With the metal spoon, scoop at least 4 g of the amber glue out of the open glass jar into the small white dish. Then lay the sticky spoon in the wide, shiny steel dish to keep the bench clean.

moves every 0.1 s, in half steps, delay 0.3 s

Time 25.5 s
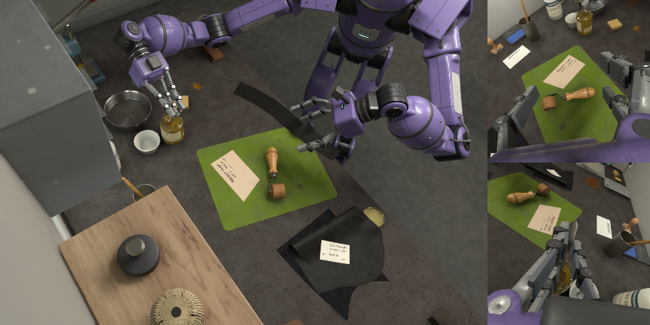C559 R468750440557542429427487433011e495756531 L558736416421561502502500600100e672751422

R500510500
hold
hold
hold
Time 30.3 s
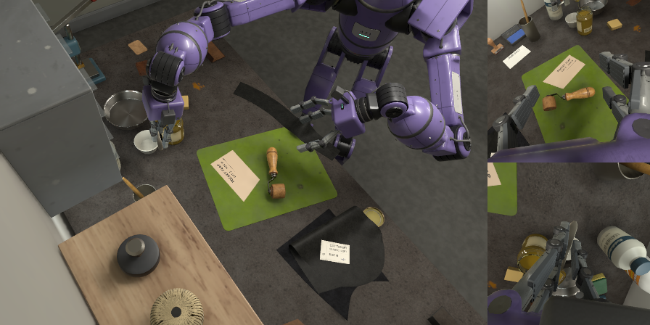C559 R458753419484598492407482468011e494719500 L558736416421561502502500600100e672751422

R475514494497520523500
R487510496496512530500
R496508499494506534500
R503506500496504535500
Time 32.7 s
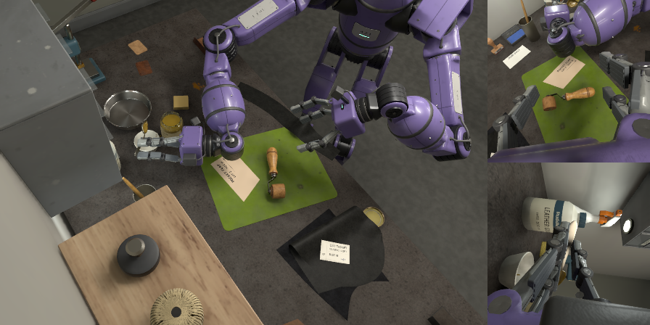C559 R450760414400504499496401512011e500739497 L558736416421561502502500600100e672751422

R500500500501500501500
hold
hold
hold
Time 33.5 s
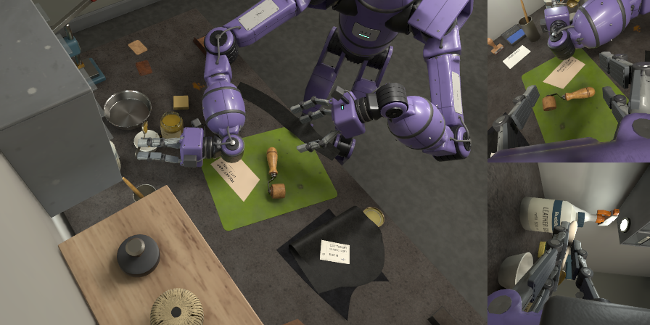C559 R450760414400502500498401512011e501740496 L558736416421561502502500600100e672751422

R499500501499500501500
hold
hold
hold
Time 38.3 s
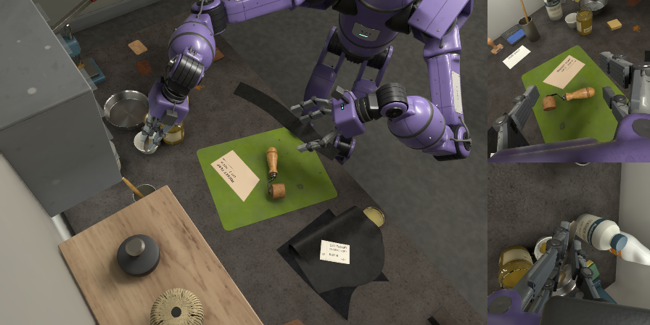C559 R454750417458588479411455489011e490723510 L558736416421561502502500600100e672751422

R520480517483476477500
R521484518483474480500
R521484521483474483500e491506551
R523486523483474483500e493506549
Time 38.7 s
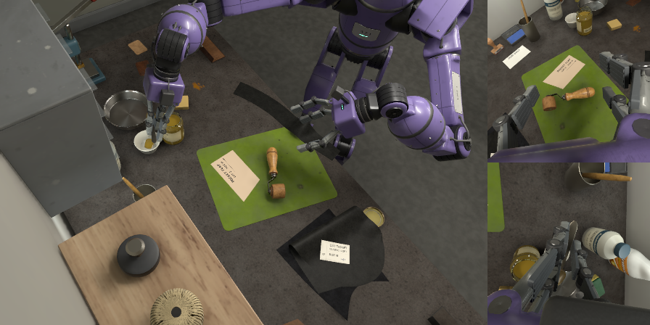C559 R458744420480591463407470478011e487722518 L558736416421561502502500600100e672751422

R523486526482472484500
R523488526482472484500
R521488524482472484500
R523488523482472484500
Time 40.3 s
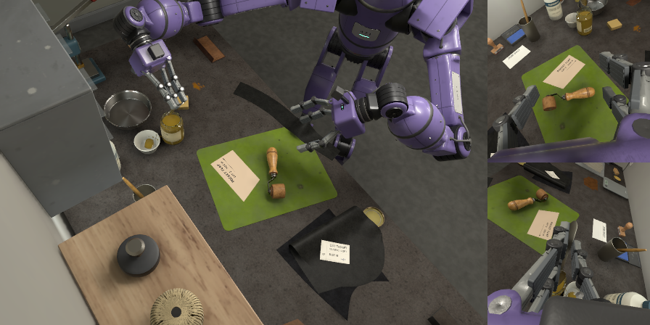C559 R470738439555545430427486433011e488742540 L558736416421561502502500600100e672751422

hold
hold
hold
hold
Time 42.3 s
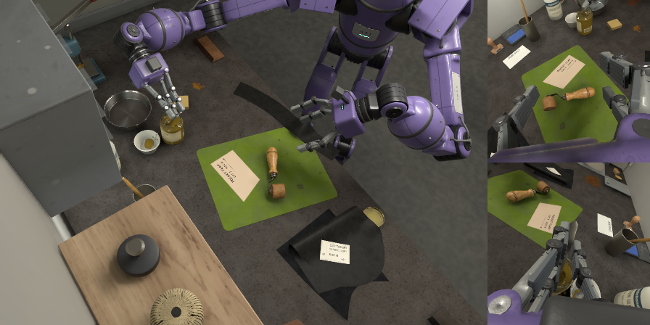C559 R468752440557542429426488434011e491749541 L558736416421561502502500600100e672751422

hold
hold
hold
hold
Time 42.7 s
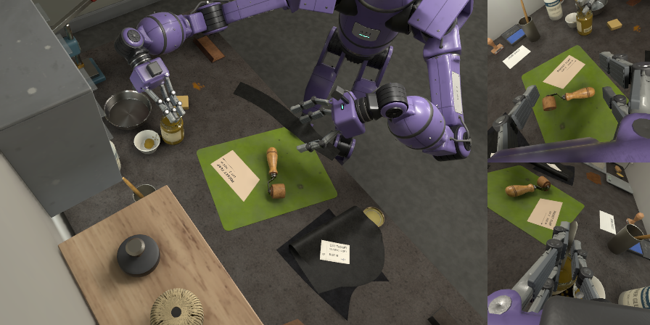C559 R468756440556542429426487434011e492751541 L558736416421561502502500600100e672751422

R501496499
R507476496504500507500
R513454490513500516500
R517450486518500521500
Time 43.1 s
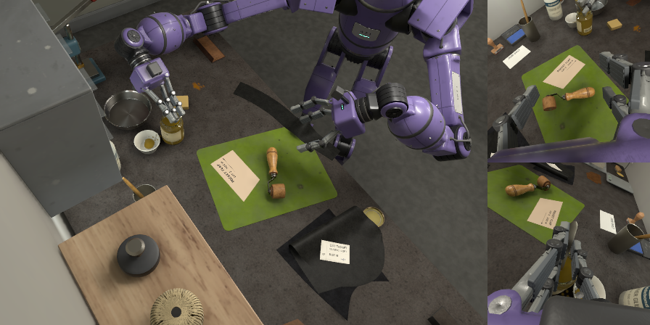C559 R468756440556542429426487434011e492751541 L558736416421561502502500600100e672751422

R521458482518500524500e482448496
R520478483518500524500e484452496
R516496487521500524500
R514504489521500524500
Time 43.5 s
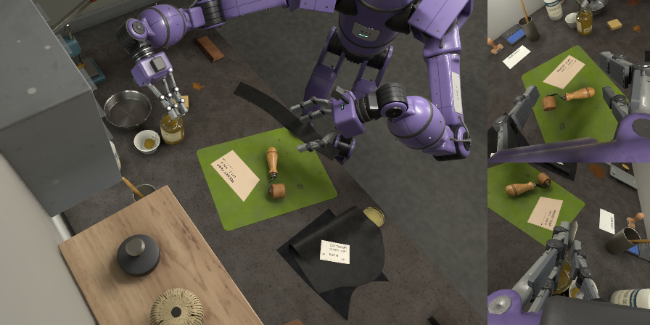C559 R471749438552553433428486433011e489745540 L558736416421561502502500600100e672751422

R516504487520500526500
R514504489520500526500
R513506490521500524500
R510508493521500524500
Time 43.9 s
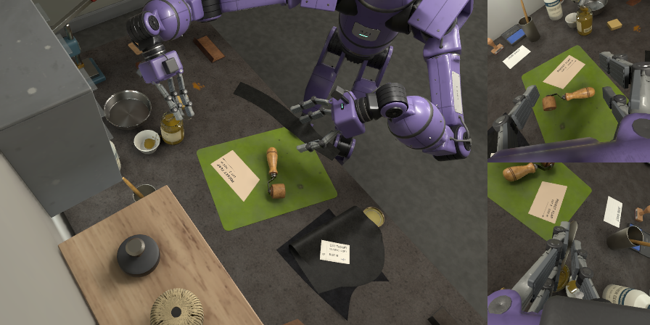C559 R474746435540572443431483430011e487735538 L558736416421561502502500600100e672751422

R507510493520500526500
R507514493520500526500
R507514493521500524500
R507514496521500524500
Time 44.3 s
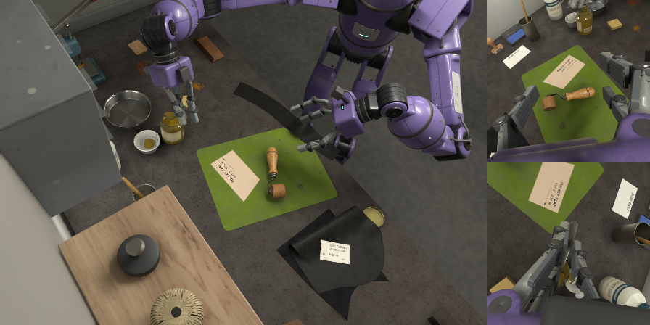C559 R477748433524586456434481427011e486729534 L558736416421561502502500600100e672751422

R507512496520500526500
R507512496521498527500
R506510494521500524500
R504506496513500513500
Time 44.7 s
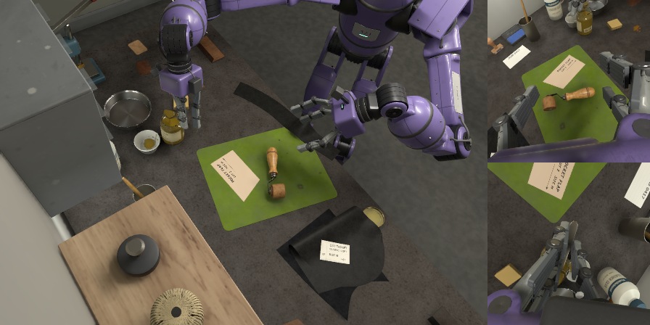C559 R479751431507595470438481424011e486725527 L558736416421561502502500600100e672751422

hold
hold
R499500501
hold
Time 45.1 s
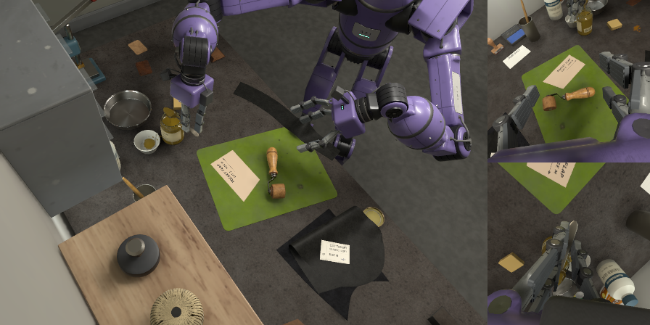C559 R480753430491598484441482421011e487723519 L558736416421561502502500600100e672751422

hold
R500500500
hold
hold
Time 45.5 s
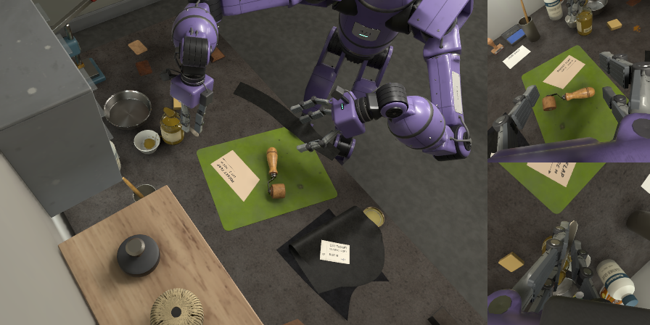C559 R480753430492598483441482421011e487723519 L558736416421561502502500600100e672751422

hold
R492500494501508501500
R482500490501516501500
R472500483500522500500
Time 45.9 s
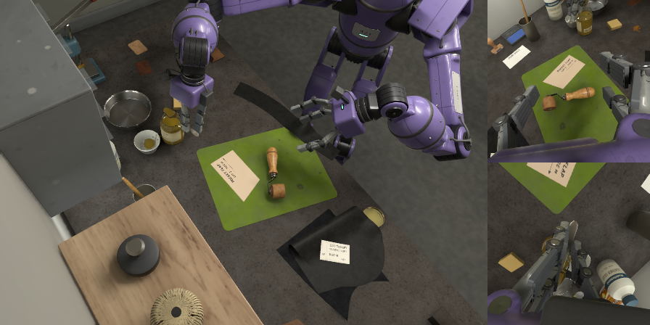C559 R480753430492598483441482421011e487723519 L558736416421561502502500600100e672751422

R462498479499530501500
R456498476499534501500
R455498474499536501500
R455498474499538501500
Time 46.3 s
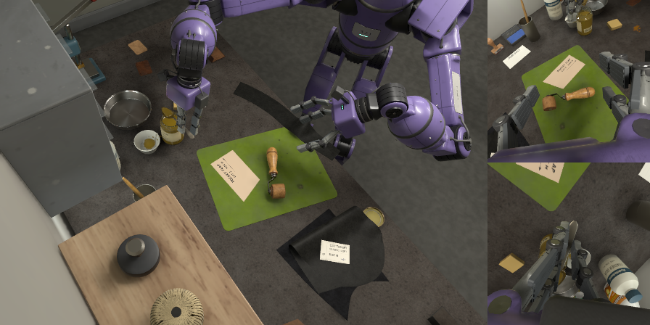C559 R476753428490598485433482428011e488723516 L558736416421561502502500600100e672751422

R452498474500538503500
R452498474500538503500
R453500473500538503500
R453506476499538501500
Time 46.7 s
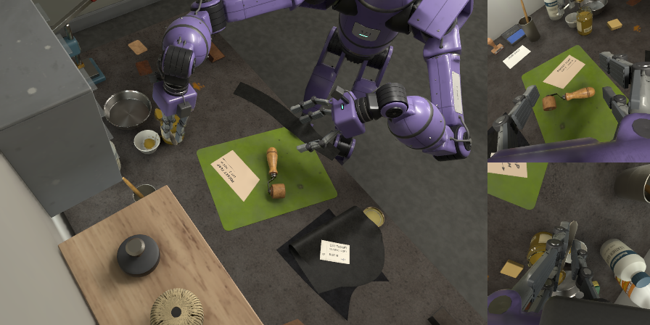C559 R466753423486598488416482449011e491721508 L558736416421561502502500600100e672751422

R455512480500536503500
R458516486499532507500
R465518490499528513500
R476514493497520523500
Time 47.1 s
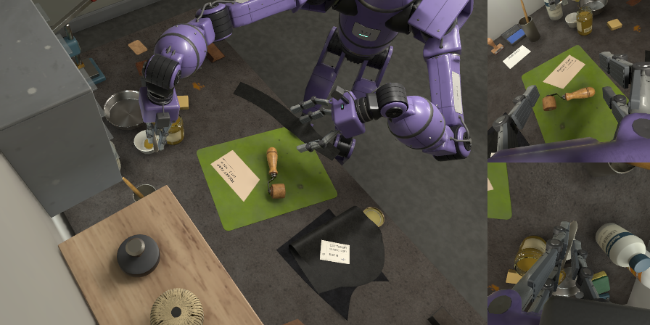C559 R456753417483598493405482475011e496718497 L558736416421561502502500600100e672751422

R487510496496512530500
R496508499496506533500
R503506500496504535500
R504504499496502535500
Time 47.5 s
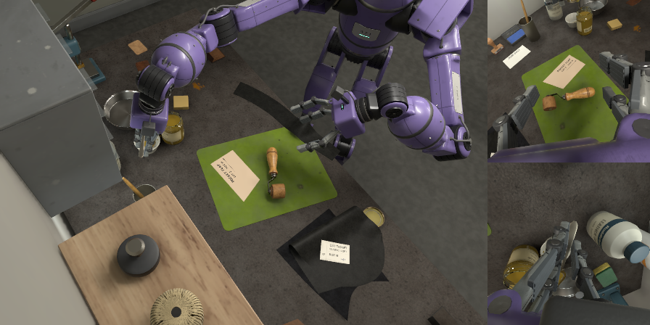C559 R448757415473596496404473495011e498718492 L558736416421561502502500600100e672751422

R504506499496502535500
R503504500497502537500
R503504500497502537500
R503504500496504538500e497512511
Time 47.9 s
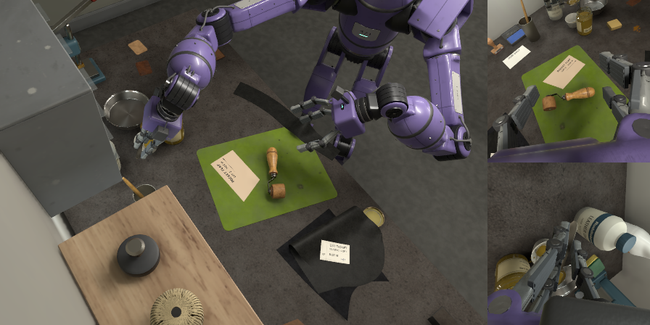C559 R448758415448585494414448500011e495724499 L558736416421561502502500600100e672751422

R503504500496504538500
R503502500497504537500
R503502500497504537500
R501504499497504537500
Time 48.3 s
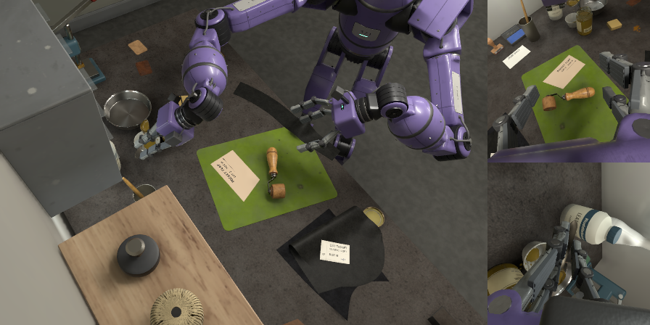C559 R449759415426567493433426504011e494728503 L558736416421561502502500600100e672751422

R501504499497506537500
R501502499497506537500
R501502499497506537500
R500500500498506535500
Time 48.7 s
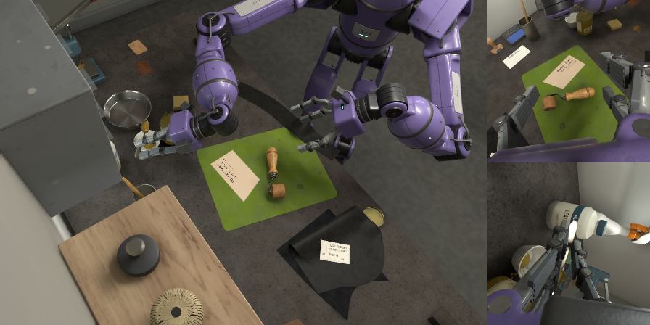C559 R450759415410543494456410508011e495732502 L558736416421561502502500600100e672751422

R503502500497504531500
R503500500498502524500
R500502500500502517500
R500500500500502508500
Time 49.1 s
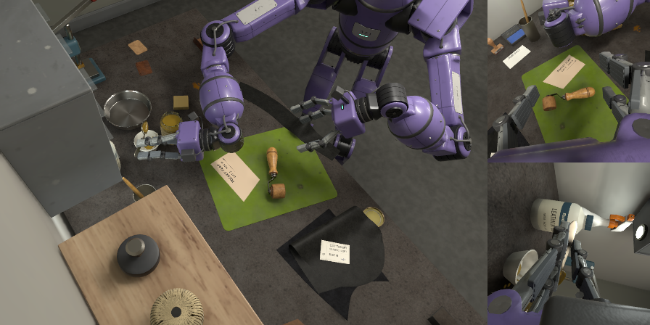C559 R450760414401517498483402511011e499737498 L558736416421561502502500600100e672751422

hold
R500500500499500501500
R500500500
hold
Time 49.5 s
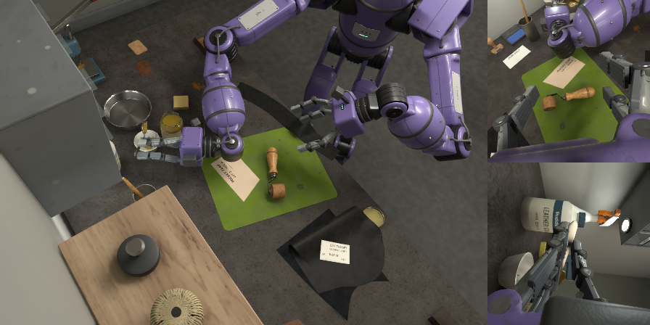C559 R450760414400503499497401512011e501739496 L558736416421561502502500600100e672751422

hold
hold
R500500500501500501500
hold
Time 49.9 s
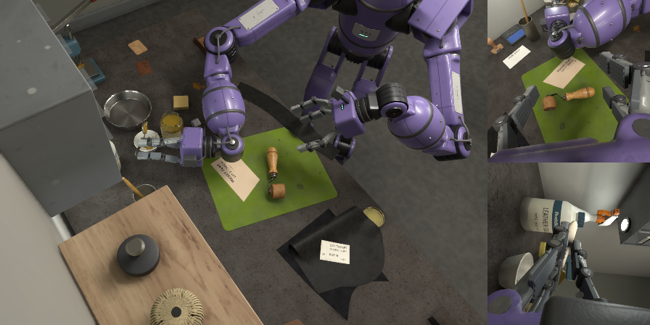C559 R450760414400502499497401513011e501740496 L558736416421561502502500600100e672751422

hold
hold
hold
hold
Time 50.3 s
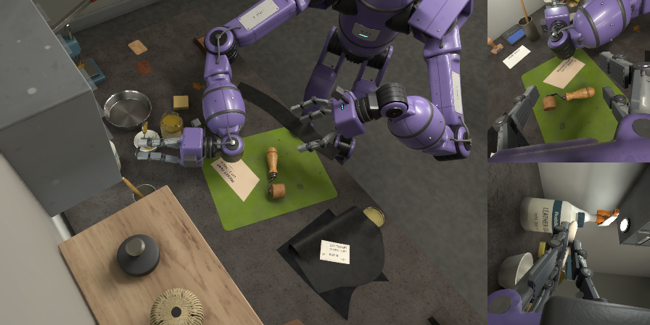C559 R450760414400502499498401512011e501740496 L558736416421561502502500600100e672751422

hold
hold
hold
hold
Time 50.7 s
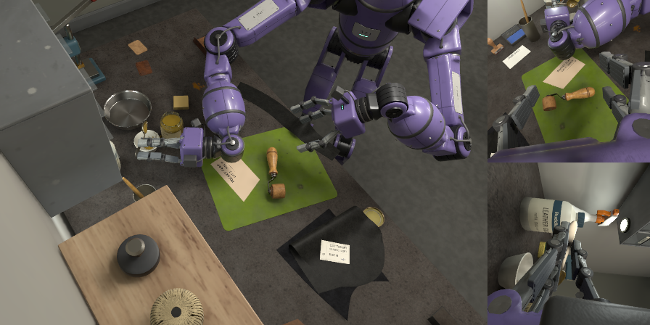C559 R450760414400502499498401512011e501740496 L558736416421561502502500600100e672751422

hold
R500500500500502503500
hold
R500500500
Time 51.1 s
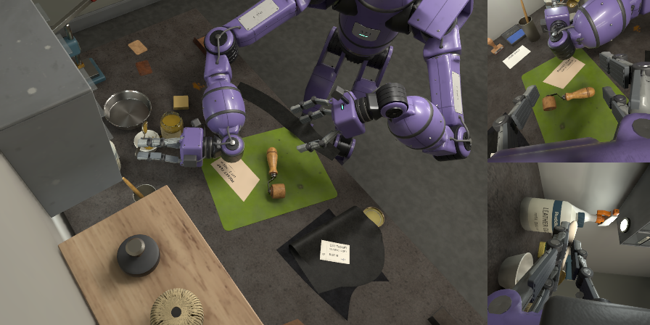C559 R450760414400502499498401512011e501740496 L558736416421561502502500600100e672751422

hold
hold
hold
hold
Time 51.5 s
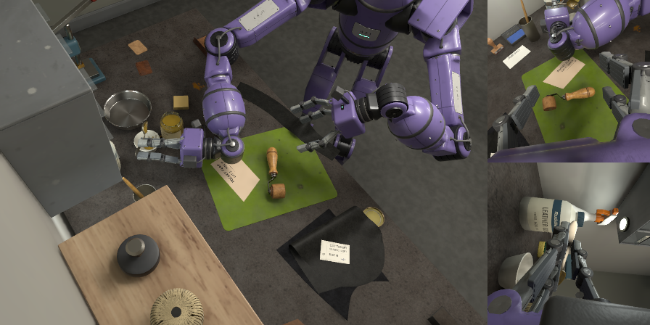C559 R450760414400501500499401512011e502740495 L558736416421561502502500600100e672751422

hold
hold
hold
hold
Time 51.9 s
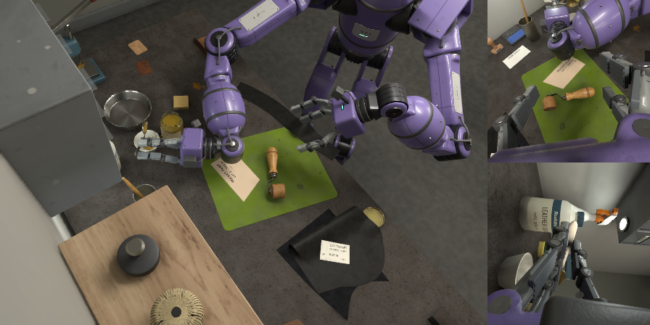C559 R450760414400501500499401512011e501740496 L558736416421561502502500600100e672751422

hold
hold
R500500500500500503500
hold
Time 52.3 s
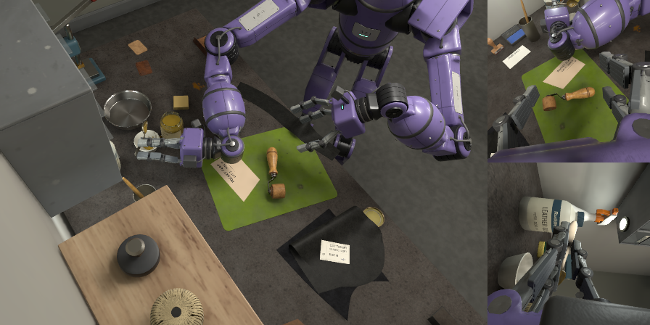C559 R450760414400501500499401512011e501740496 L558736416421561502502500600100e672751422

hold
hold
hold
hold
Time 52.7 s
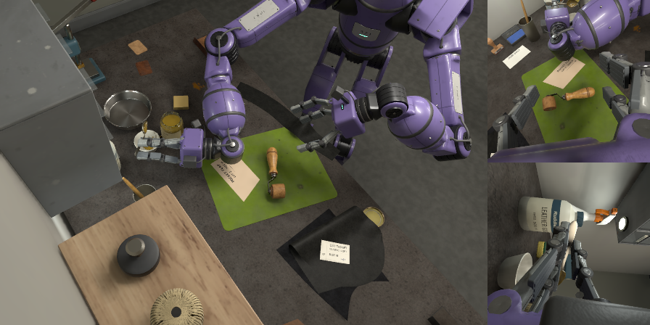C559 R450760414400499500501401512011e502740495 L558736416421561502502500600100e672751422

hold
hold
R500500500501500493500
R500498500503498486500
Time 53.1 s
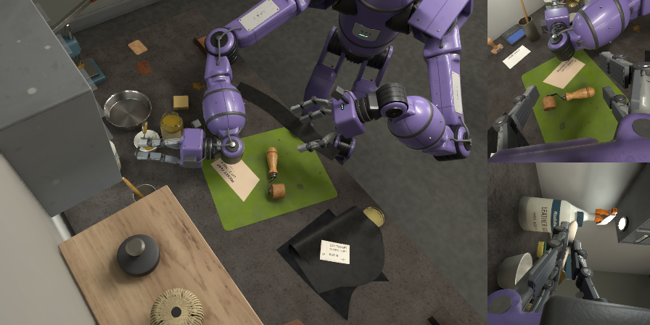C559 R450760414400499500501401512011e502740495 L558736416421561502502500600100e672751422

R499496501503498477500
R497498503506498472500e484476510
R497498500507496467500
R499496499504496465500
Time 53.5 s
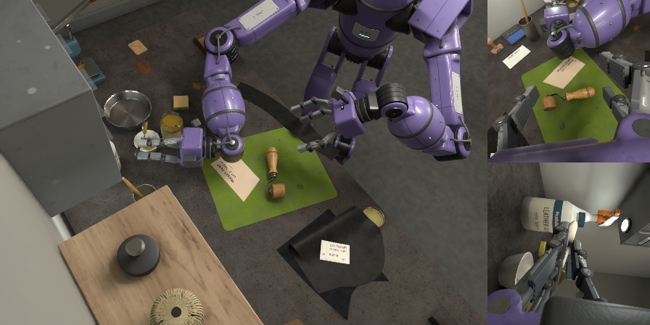C559 R450760414400505500495401511011e501739496 L558736416421561502502500600100e672751422

R497496500506498463500
R499498501507498465500
R499498501506496463500
R497496500506496463500
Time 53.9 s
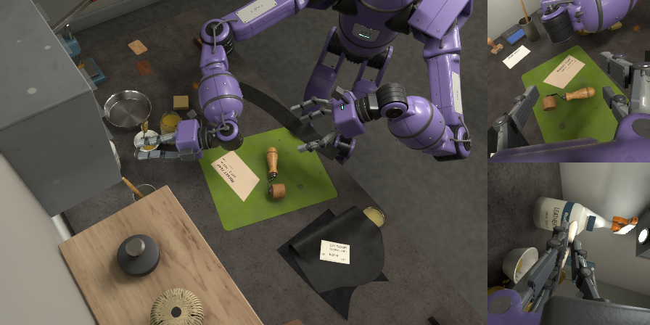C559 R450759414404528498472404507011e497734499 L558736416421561502502500600100e672751422

R497496500506498463500
R500496500507496465500
R503494503504494465500
R504490504500492466500
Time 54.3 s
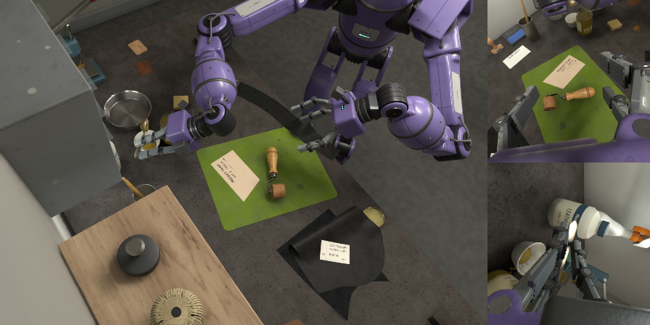C559 R449759415416554498446416501011e496730500 L558736416421561502502500600100e672751422

R507484507497490469500
R510478507493486470500
R516474507489482472500
R517472509485482473500e479482544
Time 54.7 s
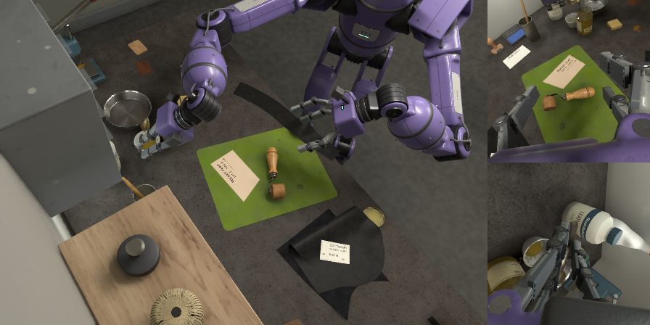C559 R450757415433574496426433496011e495726500 L558736416421561502502500600100e672751422

R517472511485482473500
R516470510486480472500
R518472510486480472500
R518474510485480473500
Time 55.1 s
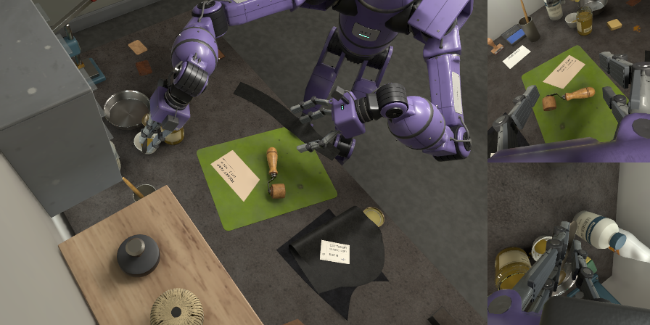C559 R453752417452586483414450491011e491723508 L558736416421561502502500600100e672751422

R517478514485478476500
R520480517483476477500
R521482521483474480500
R523484523483474483500
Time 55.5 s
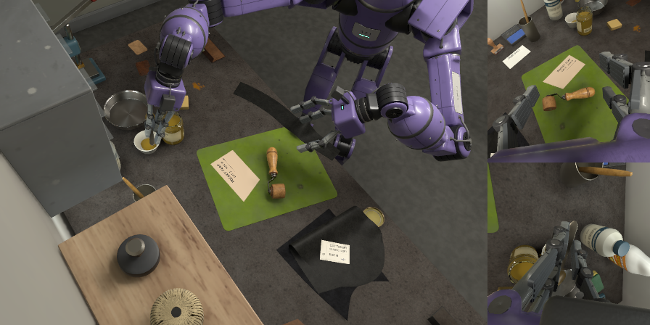C559 R457746419474591467407467482011e488721516 L558736416421561502502500600100e672751423

R523486523482474484500
R523488523482472484500
R521486524482472484500
R521486524483472483500
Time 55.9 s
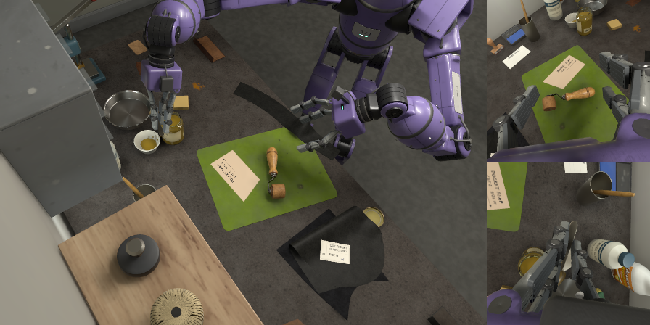C559 R461741423496588452408478467011e486722527 L558736416421561502502500600100e672751422

R523488523483472483500
R524488524482472484500
R521490524482472484500
R518490524482474484500
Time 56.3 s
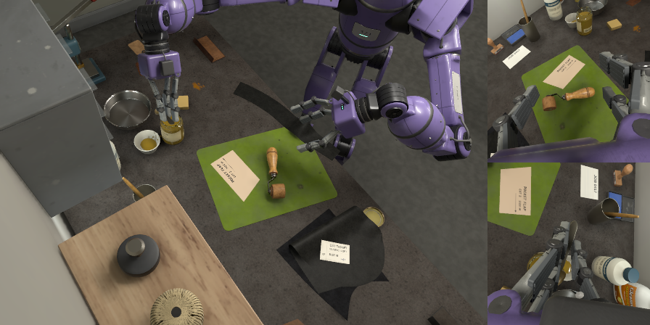C559 R466738429517579442414483451011e485725535 L558736416421561502502500600100e672751422

R513496521482480482500
R506502520480484480500
R496510518480490477500
R489514517480496477500
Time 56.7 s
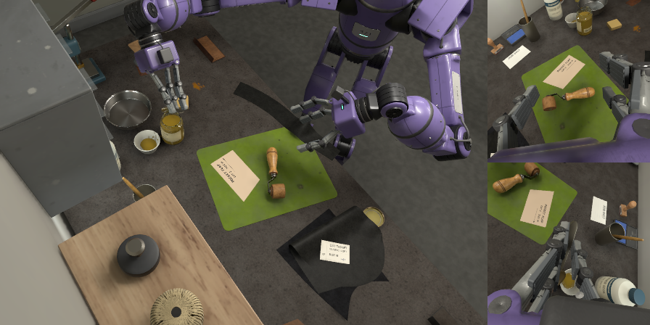C559 R471735434539567437424484437011e486731538 L558736416421561502502500600100e672751422

R489514511485498482500
R491510508490500487500
R496506504494500494500
hold
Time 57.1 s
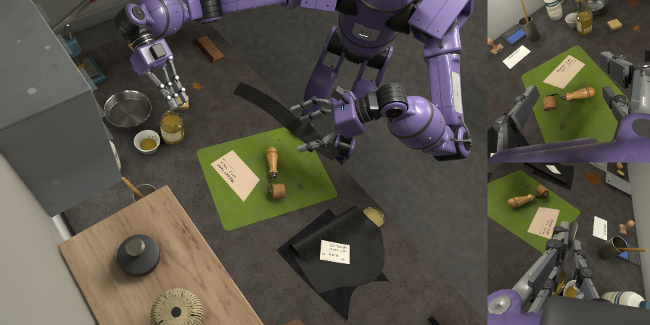C559 R471737438553549431427486433011e488740540 L558736416421561502502500600100e672751422

hold
hold
hold
hold
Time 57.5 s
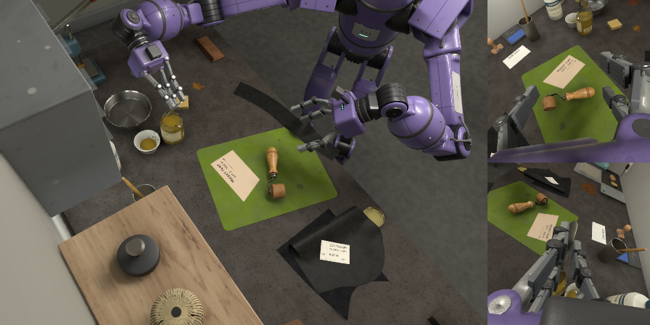C559 R469739439556542429426487434011e489743540 L558736416421561502502500600100e672751422

R501498499
hold
hold
hold
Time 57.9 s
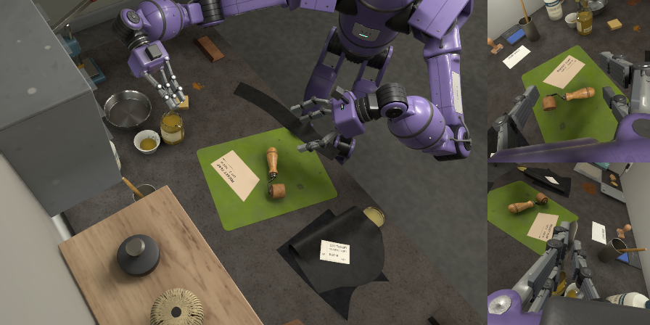C559 R469739439556542429426487434011e489743540 L558736416421561502502500600100e672751422

R500512500
R499526501
R496538501
R494542503
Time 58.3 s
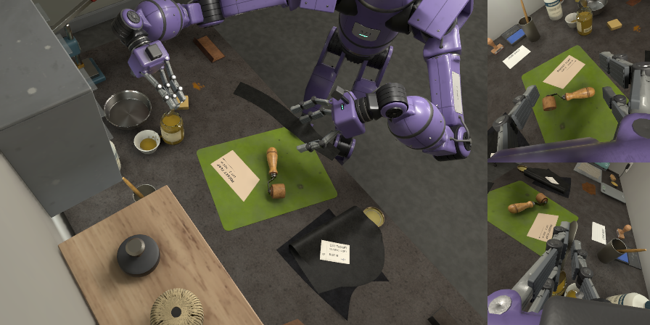C559 R470738439556542429426487434011e489743540 L558736416421561502502500600100e672751422

R496544504
R497538503
R499532501
R499530501
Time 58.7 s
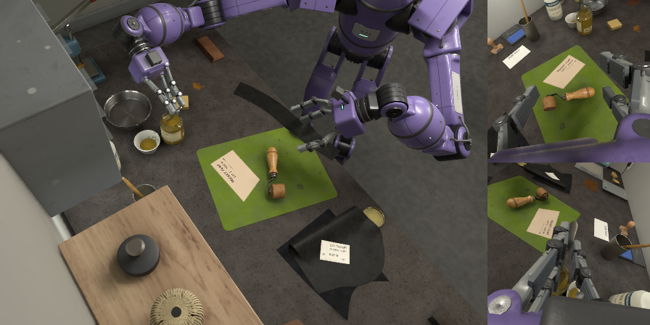C559 R469746439556542429426487434011e490746540 L558736416421561502502500600100e672751422

R499526501
R500520500
R500510500
hold
